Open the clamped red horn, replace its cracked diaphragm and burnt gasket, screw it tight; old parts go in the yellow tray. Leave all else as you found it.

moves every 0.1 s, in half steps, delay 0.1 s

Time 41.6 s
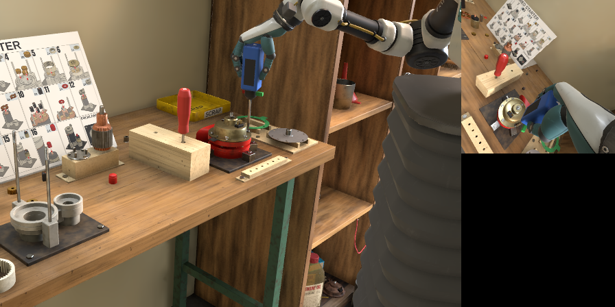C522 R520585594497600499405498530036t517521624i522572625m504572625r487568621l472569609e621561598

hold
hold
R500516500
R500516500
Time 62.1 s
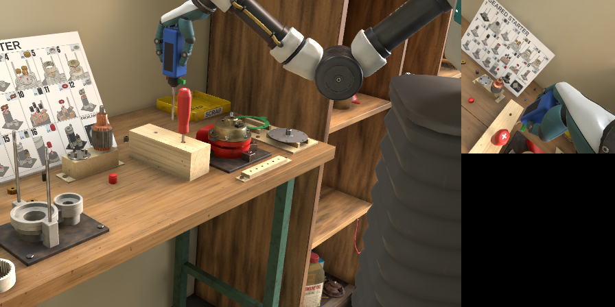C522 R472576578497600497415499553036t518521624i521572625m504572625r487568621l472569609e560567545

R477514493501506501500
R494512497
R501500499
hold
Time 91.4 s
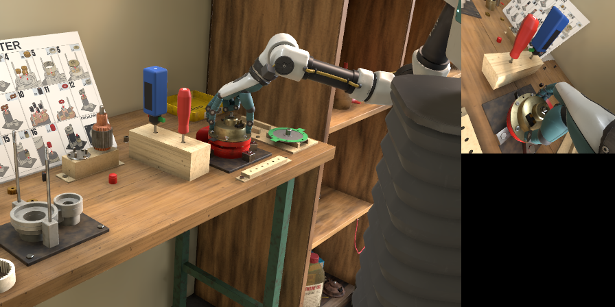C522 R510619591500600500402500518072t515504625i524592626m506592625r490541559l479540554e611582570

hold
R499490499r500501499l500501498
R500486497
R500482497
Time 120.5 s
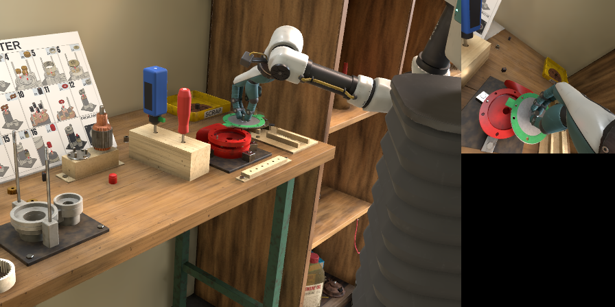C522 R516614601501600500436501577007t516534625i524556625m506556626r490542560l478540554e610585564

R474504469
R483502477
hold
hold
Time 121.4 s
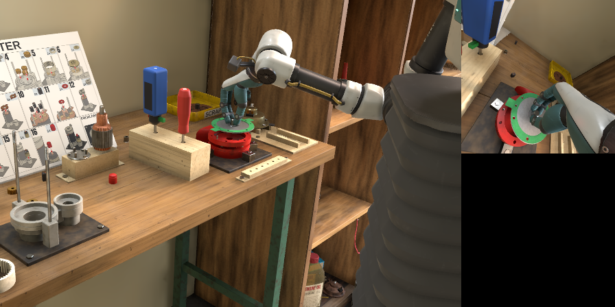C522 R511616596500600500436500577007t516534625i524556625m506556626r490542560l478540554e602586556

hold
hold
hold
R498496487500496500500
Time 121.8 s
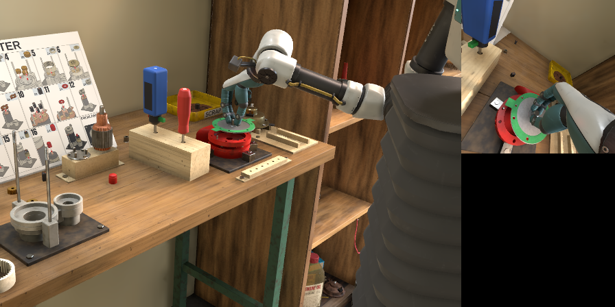C522 R511616596500600500436500577007t516534625i524556625m506556626r490542560l478540554e602586556

R493496478502492501500
R491498477502492501500
R496500480500494500500
R496500486500494500500
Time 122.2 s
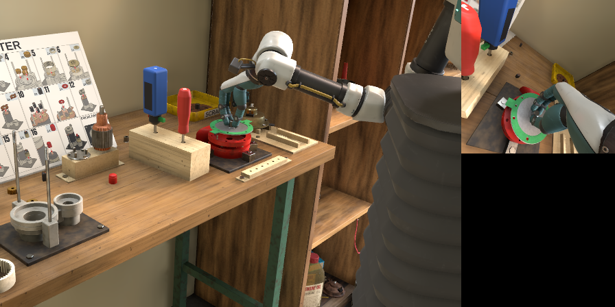C522 R510616592500600501432500574007t516534625i524556625m506556626r490542560l478540554e602587553

R498500490
R500502494
R500502497
R501504498
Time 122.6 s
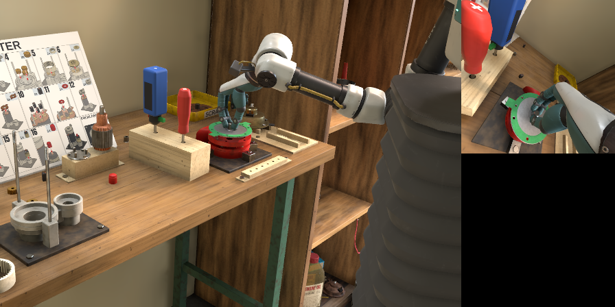C522 R510617591500600501431500572007t516534625i524556625m506556626r490542560l478540554e602587551

R501504498
R501506498
R500504497
R500504497
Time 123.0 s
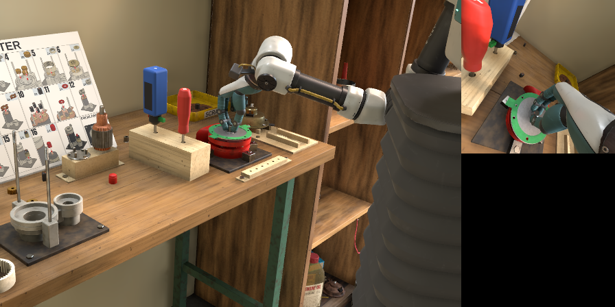C522 R510619591500600501431500572007t516534625i524556625m506556626r490542560l478540554e602587551

R500504497
R501502498
hold
hold
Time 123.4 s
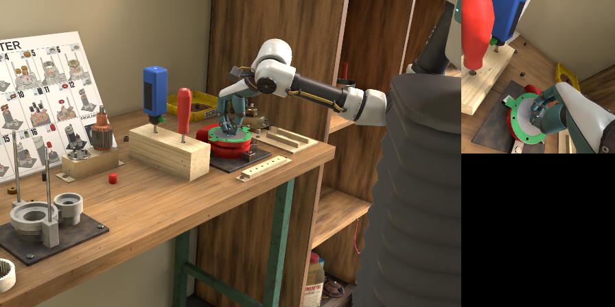C522 R510620591500600501431500572007t516534625i524556625m506556626r490542560l478540554e602588551

hold
R500496494
R501496493
R501496493
hold
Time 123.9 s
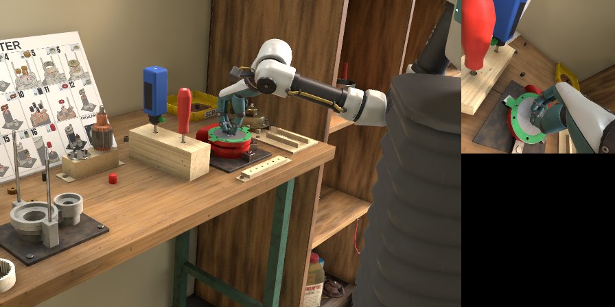C522 R510620591500600501431499572006t516535625i524556625m506557626r490542560l478540554e602588551

hold
R500496503
R501496508
R501496508
hold
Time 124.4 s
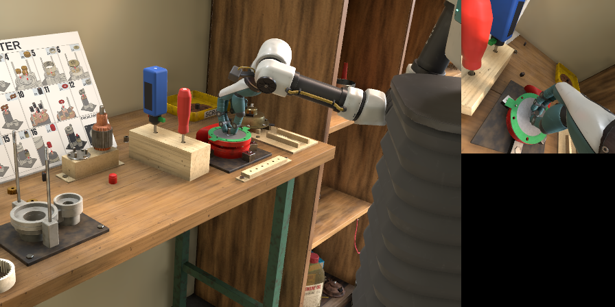C522 R509620592500600500431500572007t516534625i524556625m506556626r490542560l478540554e602587551

hold
R501496496
R502496491
R501498493
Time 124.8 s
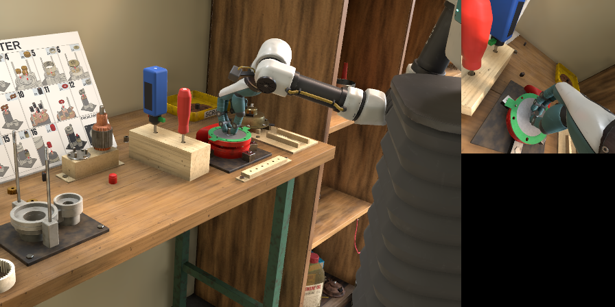C522 R510620591500600501431500572007t516534625i524556625m506556626r490542560l478540554e602587552

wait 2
R501496496
hold
R500496497
R498496499
hold
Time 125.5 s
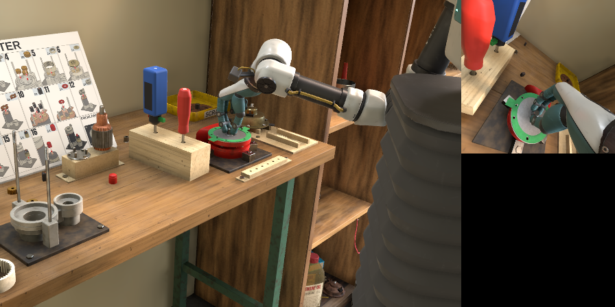C522 R509620591500600501431500572007t516535625i524556625m506556626r490542560l478540554e602588551

hold
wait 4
R498498496
hold
R500496497
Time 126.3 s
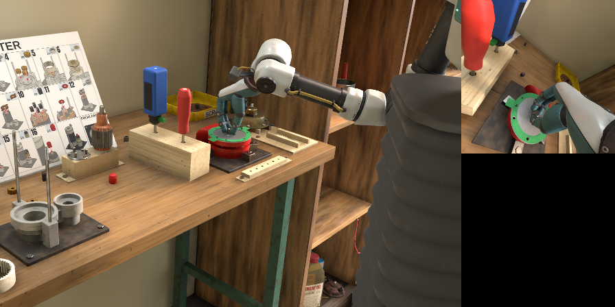C522 R509620591500600501431500572006t516535625i524556625m506556626r490542560l478540554e602588551

hold
hold
R501496498
R502496501
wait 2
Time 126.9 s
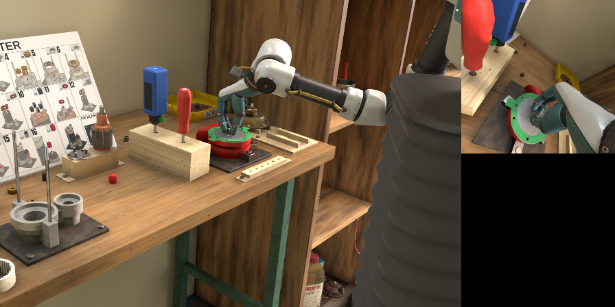C522 R509620591500600501431500572006t516535625i524556625m506556626r490542560l478540554e602587551

hold
R501498498t500504499i500499500m500498499
Rt499500500i500500501m500499500
Rt500498500i500502500m500502500
Rt500496500i500504500m500504500
Ri500503499
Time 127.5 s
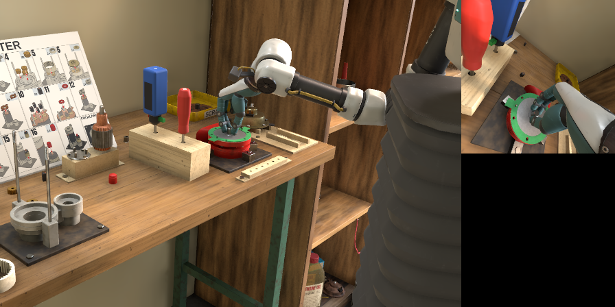C522 R509620591500600501431500572009t516533625i524557626m506558626r490542560l478540554e602587551

Rt500498500
Rt500501500i500501500m500502500r500500502l500500502
Rl501498503
Rt499499499i500503500m500503499r500500503
Rt499499500l501499503
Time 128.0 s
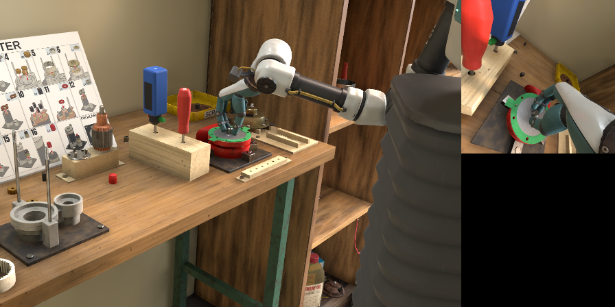C522 R509620591500600501431500572014t516532625i524560625m506561626r490542561l478540556e602587551

Rr500500502
Rr500500502
Rt500497500i499504500m500503500l500500501
Rr500499501l500500501
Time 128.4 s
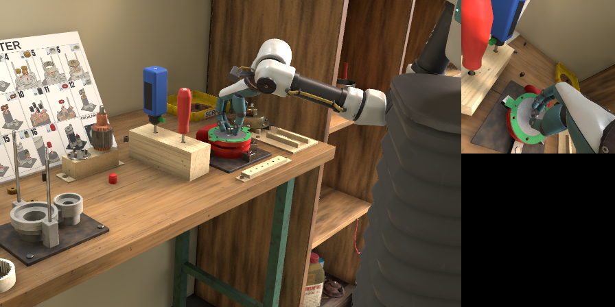C522 R509620591500600501431500572018t515530625i524563625m506564625r490541564l479539559e602587551

Rr500499501
Ri500501500
R500486497t500489500i500511500m500511500r500499501
R500468497t500477500i500522500m500522500
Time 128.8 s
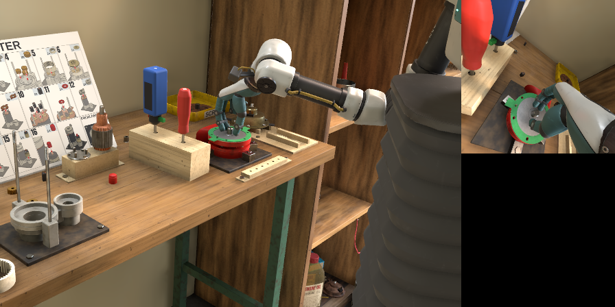C522 R510620591500600501431500572024t515527625i523567625m506566625r490540565l479539559e602587551

R505458510500502500500t500467500i500532500m500527501
R512460532500508500500i500523501m500525500
R518472558500514500500t500485499i500512500
R524486582500518500500i500504499m500508499
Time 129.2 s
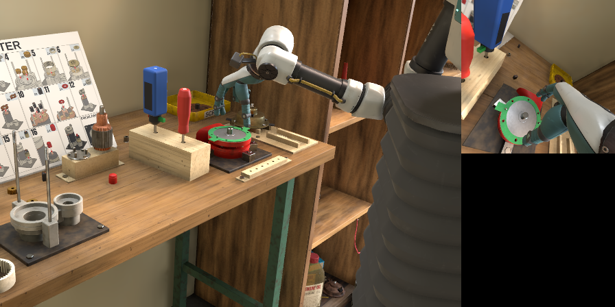C522 R511612596500600500434499575088t515495625i524599626m506597626r490540566l479539559e602587555

R529496594500522500500
R529498597500524500500
R529496597500524500500
R529496594500522500500
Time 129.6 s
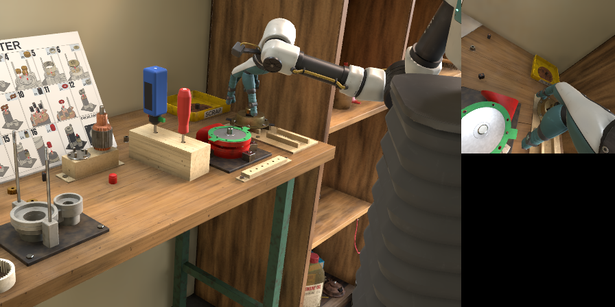C522 R517612617500600500447500585091t515493624i523597627m506601625r490540566l479539559e606581572

R528498593500522500500
R528498590500522500500
R524506573501518498500
R514522544503512500500
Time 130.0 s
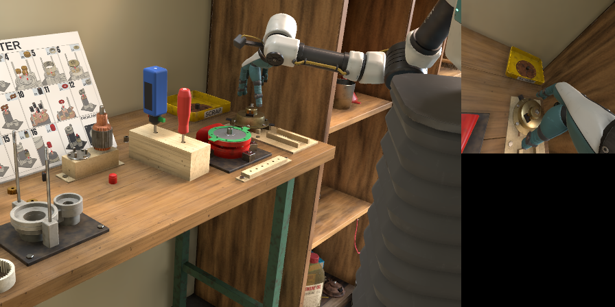C522 R523612638500600499462501592091t515493624i523597627m506601625r490540566l479539559e609573586

R507534519
R502534504
R501524498500500500500
R500510497
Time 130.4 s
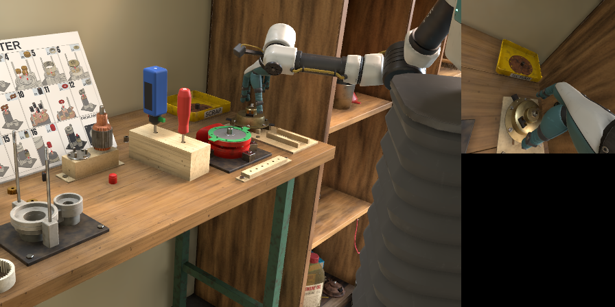C522 R525620642500600500465500594091t515493624i523597627m506601625r490540566l479539559e608573586

hold
hold
hold
R500510497
R500526497501500498500
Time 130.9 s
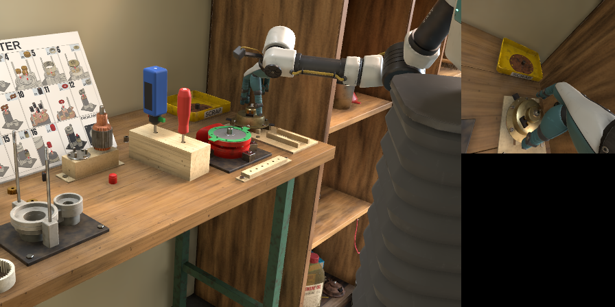C522 R524621642500600500465500594091t515493624i523597627m506601625r490540566l479539559e607573585

R500532497
R501528496
R501514498
R501502498
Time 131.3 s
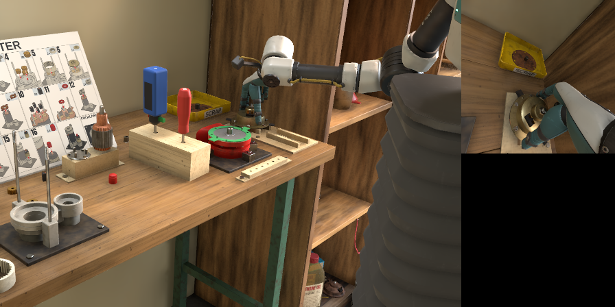C522 R524627642501600500465500594091t515493624i523597627m506601625r490540566l479539559e606575583

Ri500505498
Ri500504498
Rt500504500i500502499m500495500
Ri501502499
Rt500504500m500495500
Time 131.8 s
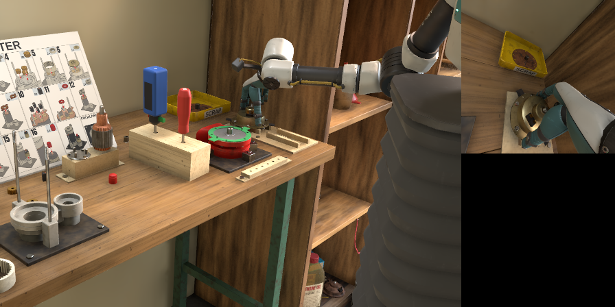C522 R525628642501600500465500594088t515495625i523597627m506599625r490540566l479539559e606575582

Rt500504500i501507498m500495500
Rt500504500m500495500
Rt500504500i500507498m500495500
Rt500503500m500499500
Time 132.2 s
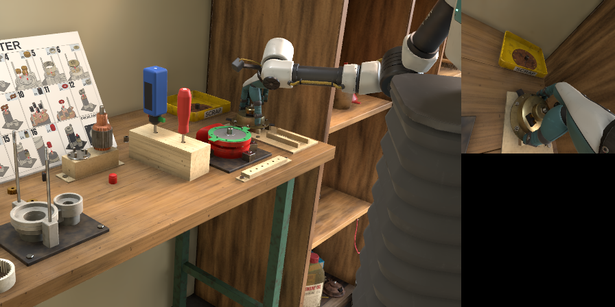C522 R525628642501600500465500594082t515500625i524600626m506594625r490540566l479539559e606575582

Rt500503500
Rt500501500
Rt500511501i500495502m500493500r500500499l500500499
Rt501525499i499488503m500486499r500500497l501500498
Rt502535496i499483503m500481498l501500497
Rm500481498r500500497
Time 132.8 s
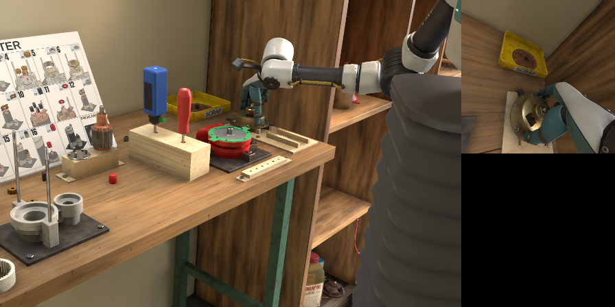C522 R525628642501600500465500594076t515504625i523598627m506593625r490540565l479539559e606575582

Rt502533495i500488501m500479497r500500497l501500497
Rm500478497r500500497
Rr500500497l500500498
Ri499491501r500500497l500500498
hold
Rt501533495r500501498l500501498
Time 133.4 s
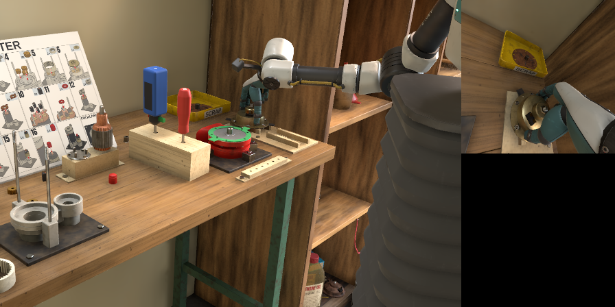C522 R525628642501600500465500594073t516505625i523594627m506593625r490540559l479539553e606575582

R500492497
R500484497
R500474500r500501499l500501499
R501468498
R503466497
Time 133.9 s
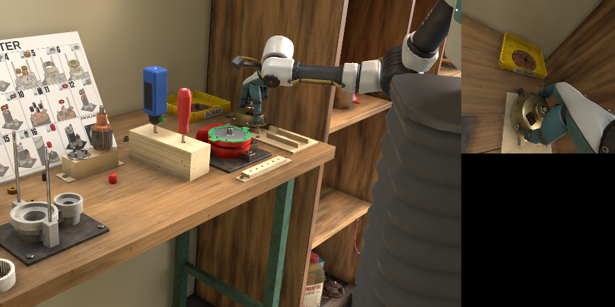C522 R524626642501600500465500594073t516506625i523594627m506593625r490541558l479540552e606575583

R501468498t500533496r499501499l500501499
R500476497
R500486497
Rr500502499
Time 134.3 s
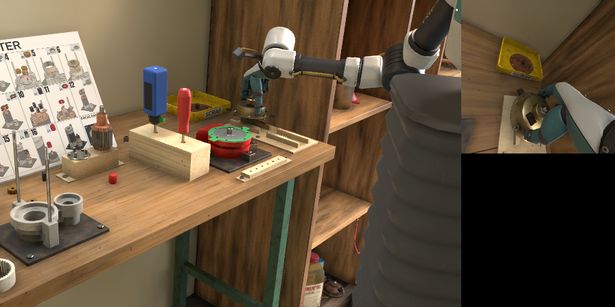C522 R524621642501600500465500594073t515506625i523594627m506593625r490542557l478541551e607574585

hold
hold
R501504498
R501516498
R503522497
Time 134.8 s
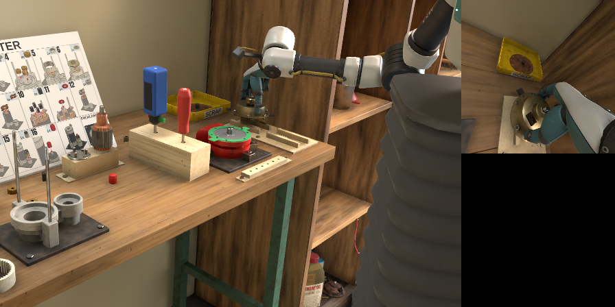C522 R524621642501600500465500594073t515506625i523594627m506593625r490543556l478541551e607574585

R501522496
R501516498
R501510498
R501504498
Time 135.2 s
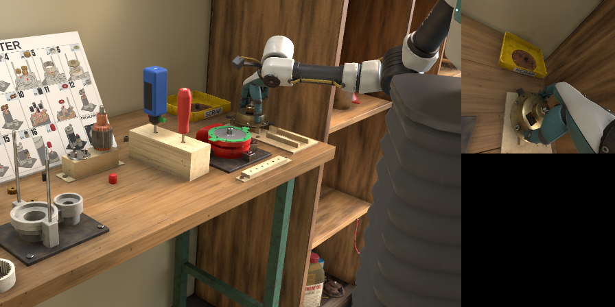C522 R525627642501600500465500594073t515506625i523594627m506593625r490543556l478541551e606575583

R500500497
R500500497
R500502497
R501504496500498500500
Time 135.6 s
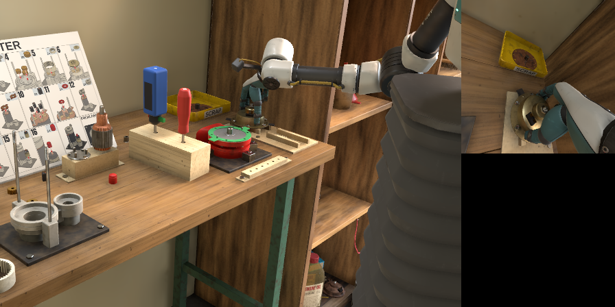C522 R524628642501600500465500594073t515506625i523594627m506593625r490543556l478541551e605575582

R501502493
R501502493500498500500
R501502493
R501502493500498500500
